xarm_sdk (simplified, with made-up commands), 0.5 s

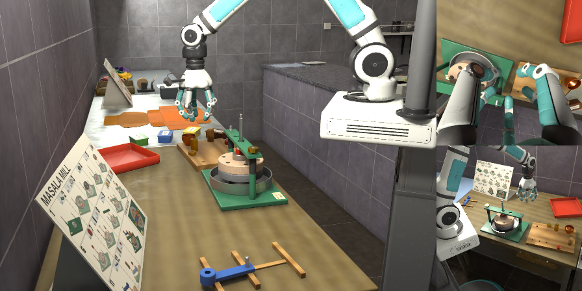R 578 99 1069, -2 0 -100, -1 -100 0, 53, tips 0 -35 147, 33 -10 147, 20 28 146, -21 28 146, -33 -10 147. Base. Camera 12 1288 1375, 37 -88 -30, -93 -38 -1
arm.set_servo_cartesian([577.9, 99.3, 1068.6, -179.9, 0.9, -0.7])
arm.set_gripper_position(286)
arm.move_thumb(0.0, -34.8, 146.9)
arm.move_index(32.9, -10.5, 146.8)
arm.move_middle(19.7, 28.2, 146.3)
arm.move_ring(-20.9, 27.6, 146.0)
arm.move_little(-33.4, -10.5, 147.0)
base.move(0.0, 0.0, 0.0)

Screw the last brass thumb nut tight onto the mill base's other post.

arm.set_servo_cartesian([636.6, 17.4, 1002.6, -180.2, 0.4, 10.5])
arm.move_thumb(0.0, -34.9, 146.9)
arm.move_index(32.7, -10.5, 146.7)
arm.move_ring(-20.9, 27.5, 146.1)
arm.move_little(-33.3, -10.3, 147.1)
base.move(-0.1, 0.1, 0.0)
